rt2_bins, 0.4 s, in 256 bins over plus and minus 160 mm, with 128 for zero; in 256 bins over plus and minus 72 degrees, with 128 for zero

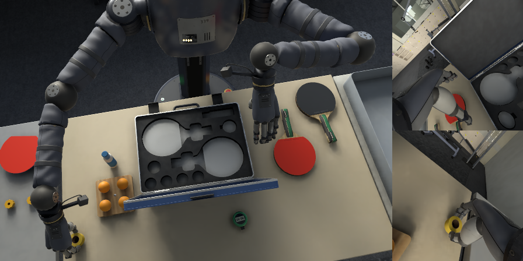R 717 -476 29, 0 0 -100, 100 3 0, 37, tips 15 20 124, 24 71 126, 6 72 125, -10 40 65, -22 39 59. L 460 139 233, 0 0 -100, -100 0 0, 96, tips 15 12 123, 21 -106 124, 4 -106 125, -13 -107 122, -28 -104 102. Base. Camera 842 -66 1138, -39 2 -92, 11 99 -2

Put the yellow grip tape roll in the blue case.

0 120 133 156 128 128 133 199 128 127 128 128 127 128 128 127 128 128 128 126 128 129 126 128 128 128 128 128 128 0 128 128 128 128 128 128 128 128 128 128 128 128 128 128 128 128 128 128
